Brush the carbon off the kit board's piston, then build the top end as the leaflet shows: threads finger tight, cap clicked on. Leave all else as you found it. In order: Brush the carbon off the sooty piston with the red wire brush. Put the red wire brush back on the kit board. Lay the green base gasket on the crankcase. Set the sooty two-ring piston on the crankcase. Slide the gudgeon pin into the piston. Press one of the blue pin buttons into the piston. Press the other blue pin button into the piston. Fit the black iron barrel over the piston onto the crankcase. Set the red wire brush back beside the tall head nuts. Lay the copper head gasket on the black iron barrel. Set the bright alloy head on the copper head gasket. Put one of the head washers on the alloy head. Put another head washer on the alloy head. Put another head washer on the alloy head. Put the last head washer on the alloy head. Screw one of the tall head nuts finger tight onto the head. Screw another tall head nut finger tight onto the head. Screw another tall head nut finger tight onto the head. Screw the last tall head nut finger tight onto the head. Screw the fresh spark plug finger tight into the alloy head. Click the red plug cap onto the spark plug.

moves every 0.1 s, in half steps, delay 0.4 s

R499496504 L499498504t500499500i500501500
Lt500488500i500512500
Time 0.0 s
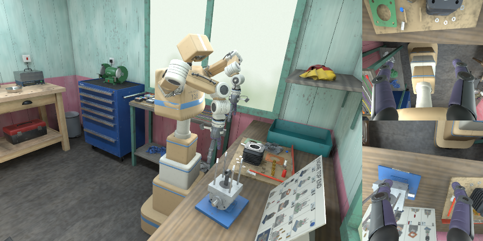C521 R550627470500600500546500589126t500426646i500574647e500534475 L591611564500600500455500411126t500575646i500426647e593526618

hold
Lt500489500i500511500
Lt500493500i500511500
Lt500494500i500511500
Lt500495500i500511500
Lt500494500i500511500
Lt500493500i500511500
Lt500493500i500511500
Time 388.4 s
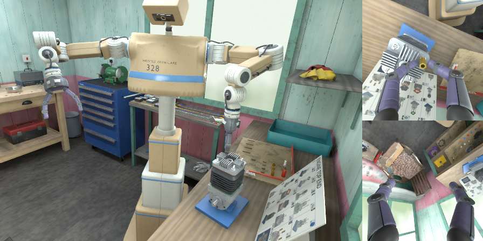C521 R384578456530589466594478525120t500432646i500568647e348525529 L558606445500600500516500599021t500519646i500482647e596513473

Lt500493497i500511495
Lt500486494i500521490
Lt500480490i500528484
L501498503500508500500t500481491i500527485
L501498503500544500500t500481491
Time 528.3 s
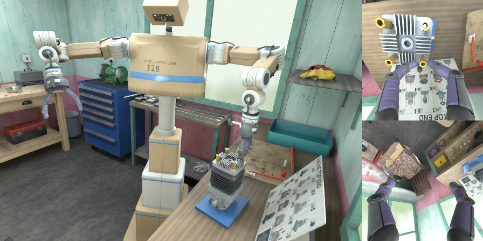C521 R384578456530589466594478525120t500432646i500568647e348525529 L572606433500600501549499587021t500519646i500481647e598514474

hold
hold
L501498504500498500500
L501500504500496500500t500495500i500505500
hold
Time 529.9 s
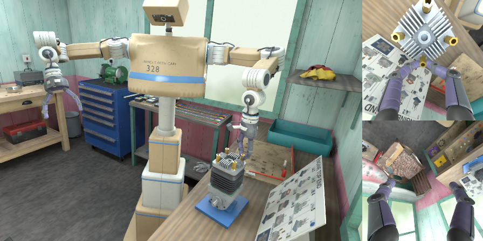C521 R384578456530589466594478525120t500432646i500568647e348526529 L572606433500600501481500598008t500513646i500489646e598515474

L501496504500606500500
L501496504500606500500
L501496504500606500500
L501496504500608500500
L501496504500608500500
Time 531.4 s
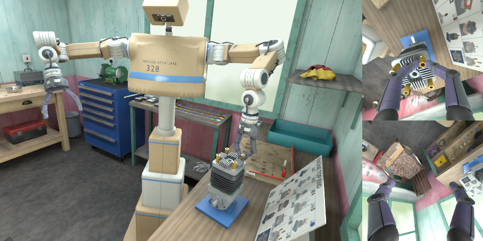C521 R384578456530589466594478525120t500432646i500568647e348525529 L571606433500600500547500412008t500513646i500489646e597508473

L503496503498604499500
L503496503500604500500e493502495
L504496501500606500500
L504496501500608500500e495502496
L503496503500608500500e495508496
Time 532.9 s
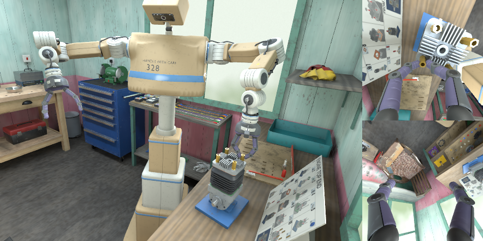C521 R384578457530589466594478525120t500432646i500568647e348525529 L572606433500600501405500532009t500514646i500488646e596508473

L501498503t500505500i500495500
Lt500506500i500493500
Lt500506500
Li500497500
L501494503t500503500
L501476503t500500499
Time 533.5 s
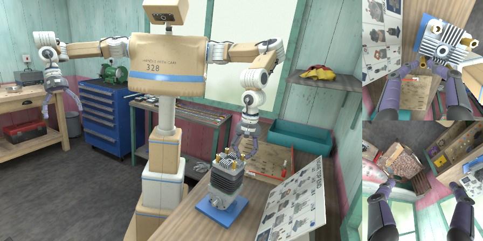C521 R384578456530589466594478525120t500432646i500568647e348525529 L572606433500600501405500532015t500517646i500485647e596507473

L506458506t500499500
L526462524500492500500t500498500
L549476543500482500500
L569492556500476500500
L580508562500474500500
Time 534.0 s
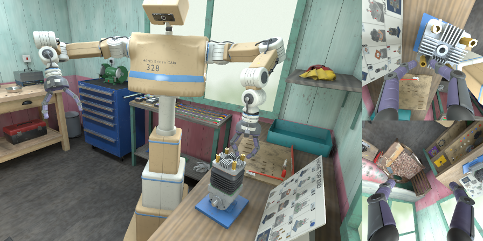C521 R384578456530589466594478525120t500432646i500568647e348525529 L572604433500600501405500532026t500523646i500480647e596506473

L579524564500474500500
L576532563500474500500
L574536562500474500500e548540563
L572538561500474500500e543544566
L576540563500474500500e536540566
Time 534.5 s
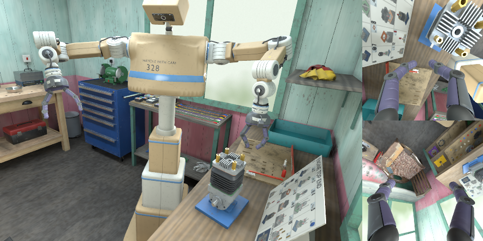C521 R384578457530589466594478525120t500432646i500568647e348525529 L585600444500600500401500516024t500521646i500480647e610505485

L572538561500476500500e529530561
L574540562500474500500e522524559
L572540559501474498500e517518555
L574538560501474498500
L572538561500476500500
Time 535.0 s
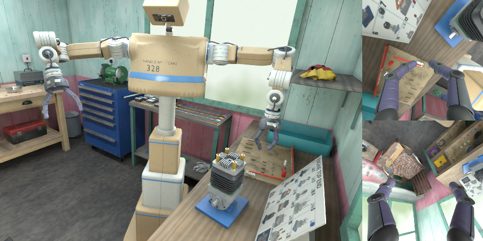C521 R384578456530589466594478525120t500432646i500568647e348525529 L606610461500600500400500491024t500521646i500480647e624515504

L572540561498474499500
L571538559498474499500
L572538561500476500500
L573538564500476500500
L572538561499474497500
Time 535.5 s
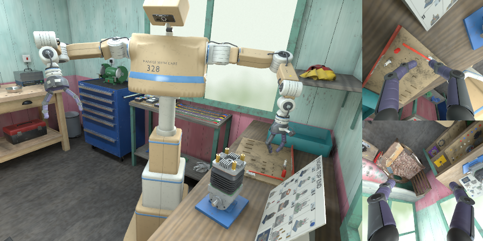C521 R384578456530589466594478525120t500432646i500568647e348526529 L626622477499600501405500467024t500521646i500480647e628520520

L571538559499474497500
L564534554498476499500
L557532550500480500500
L542526536500486500500e492522474
L524520521498492499500e494524487
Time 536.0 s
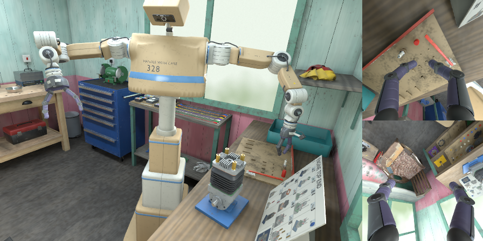C521 R384578456530589466594478525120t500432646i500568647e348526529 L647633493499600500416500445024t500521646i500480647e629521525

L509510512499496497500e496514501
L502500507e501508504
hold
hold
hold
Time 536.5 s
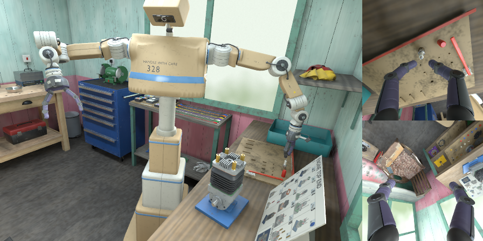C521 R384578456530589466594478525120t500432646i500568647e348526528 L660642504499600500426500433024t500521646i500480647e628526519

hold
hold
hold
L497498503
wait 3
L499514502
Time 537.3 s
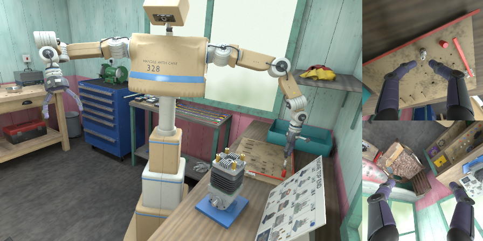C521 R384578456530589466594478525120t500432646i500568647e348526529 L661642504500600501426500432024t500521646i500480647e628527520

L499532502
L498540499497498501500
L497538501
L497530501
L499520502
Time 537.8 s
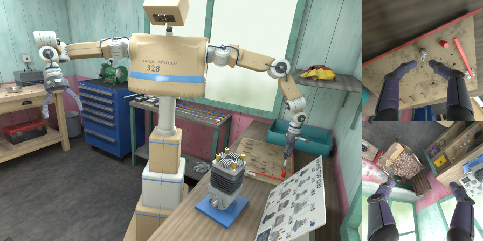C521 R384578456530589466594478525120t500432646i500568647e348526529 L660645505500600501426500432024t500521646i500480647e627528519

L499508502
hold
hold
hold
Lt500495500i500506500
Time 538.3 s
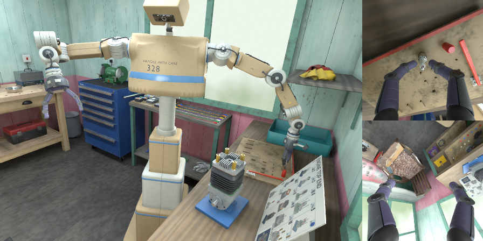C521 R384578456530589466594478525120t500432646i500568647e348526529 L660654504499600500427499432024t500521646i500480647e624539516

hold
Lt500495500
Lt500495500i500506500
Lt500495500i500506500
Lt500495500i500506500
Lt500495500i500506499
Lt500497499i500506498
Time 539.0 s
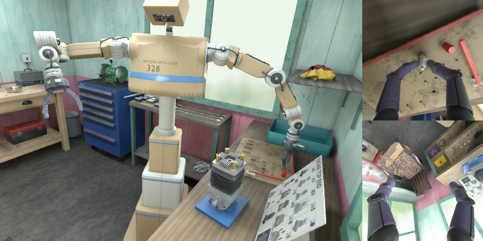C521 R384578456530589466594478525120t500432646i500568647e348526529 L660654504500600500427499432015t500516646i500485647e624539516

Lt500493497i500513494
Lt500488494i500520490
Lt500487494i500520490
L499488502t500487494i500521490
L499476504
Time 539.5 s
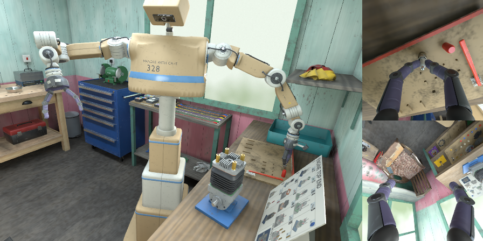C521 R384578456530589466594478525120t500432646i500568647e348526529 L660654504500600499427499432006t500512647i500489648e624539516

L499468502
L499464502t500487494
L499476502
L497490501
L497496501
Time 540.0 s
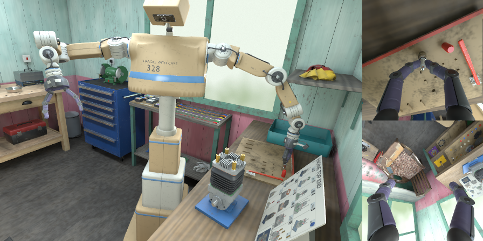C521 R385578456530589466594478525120t500432646i500568647e348526529 L660652504500600499427499432004t500511646i500490647e625536517

hold
L498494499
L494480487500492500500
L487464472500484500500
L478452454502476501500
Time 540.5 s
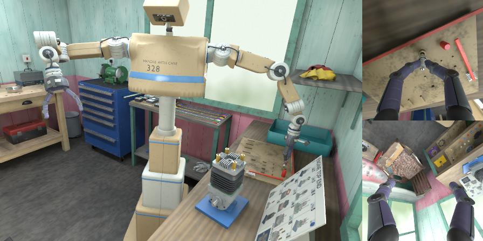C521 R384578456530589466594478525120t500432646i500568647e348526529 L660647504500600499427499432004t500511646i500490647e627531518

L470448441502468501500
L464450432500464500500
L463456432500464500500
L459456430502462501500
L457456434502462501500
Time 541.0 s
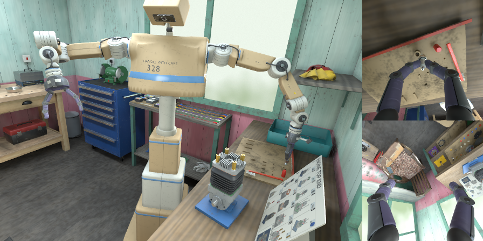C521 R385578456530589466594478525120t500432646i500568647e348526529 L658641498500600500435499424004t500511646i500490647e628527519

L453456435500460500500
L451458440500462500500
L447458441500462500500
L446458443502462501500
L445458445502462501500
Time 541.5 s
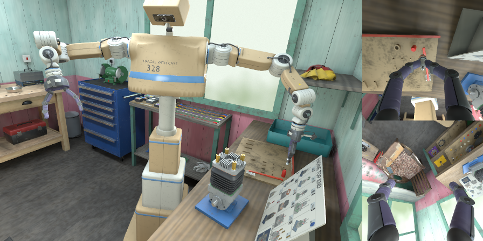C521 R384578456530589466594478525120t500432646i500568647e348526529 L647629479500600500465500406004t500511646i500490647e627523516

L441456445500462500500
L439458451500464500500
L438456453500462500500
L436456454500462500500
L435458456500462500500e476484453
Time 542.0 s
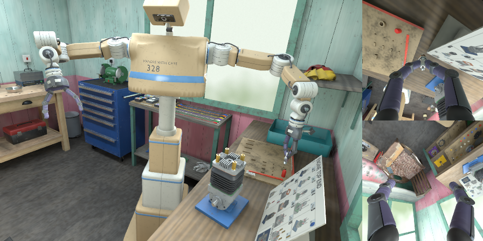C521 R384578456530589466594478525120t500432646i500568647e348526529 L633618462500600500501500400004t500511646i500490647e625523508

L434458460502462501500e470474451
L431456461502460501500e467468450
L429456462500460500500e469464451
L431458467500462500500e467460456
L429456473499462502500e460458456
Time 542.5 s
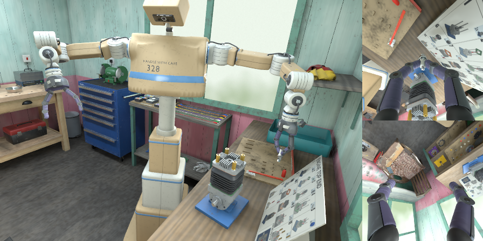C521 R384578456530589466594478525120t500432646i500568647e348526529 L617607448500600500536500407004t500511646i500490647e620521498

L426456474499462502500e458460458
L425462478502462501500e455462459
L426468480502462501500e451466459
L423476484500462500500e451470464
L422488487500462500500e452482466
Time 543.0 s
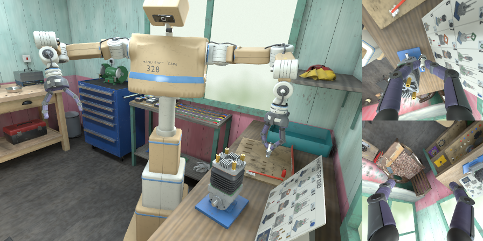C521 R384578456530589466594478525120t500432646i500568647e348526529 L597596438500600500567500426004t500511646i500490647e612510487

L422494492499460502500e449488465
L424496492499462502500
L429500492499464502500
L439506493499468502500e452502473
L461516497500480500500e462500480
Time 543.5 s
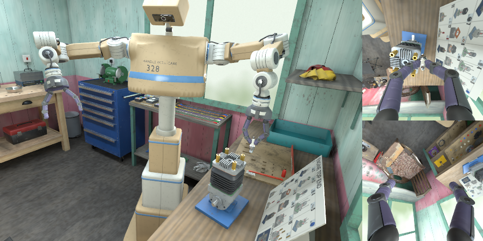C521 R384578456530589466594478525120t500432646i500568647e348525529 L576589432500600501589500454004t500511646i500490647e600502477

L483522500500490500500e479506488
L495518502
L501510503
hold
L501500503
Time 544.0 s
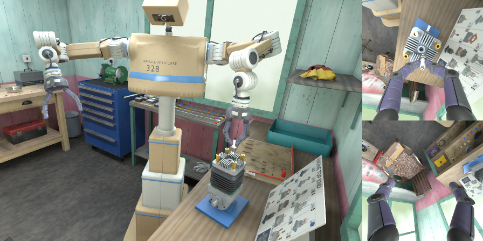C521 R384578456530589466594478525120t500432646i500568647e348525529 L559591430500600501598500482004t500511646i500490647e589501470

hold
hold
hold
hold
hold
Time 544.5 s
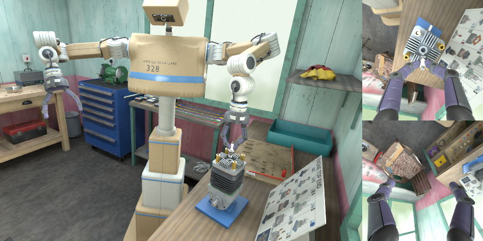C521 R384578456530589466594478525120t500432646i500568647e348525529 L558594429500600501599500484004t500511646i500490647e587502469

L505496504
hold
L503498503
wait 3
L504508508
L504520512
L505522515
L504520512
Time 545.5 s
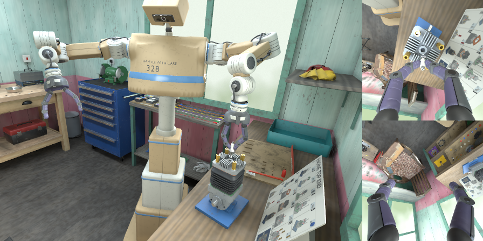C521 R384578456530589466594478525120t500432646i500568647e348526529 L558594429500600501599500484004t500511646i500490647e588503469

L503510510
hold
hold
L501498503502500501500
hold
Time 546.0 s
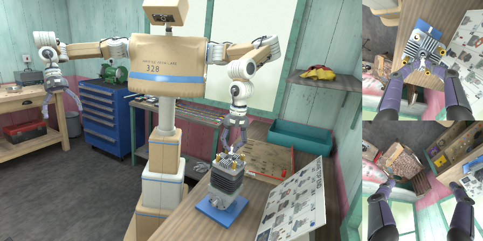C521 R384578456530589466594478525120t500432646i500568647e348526529 L559599432500600501599500484004t500511646i500490647e589505470

hold
L503500503
L504504501497500501500
L502506501
L501506503
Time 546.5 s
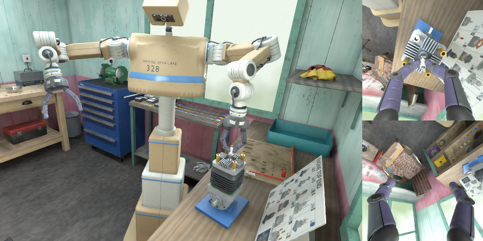C521 R384578456530589466594478525120t500432646i500568647e348526529 L559600432499600501599501484004t500511646i500490647e589506469

hold
hold
L501498503t500486494i500519491
hold
hold
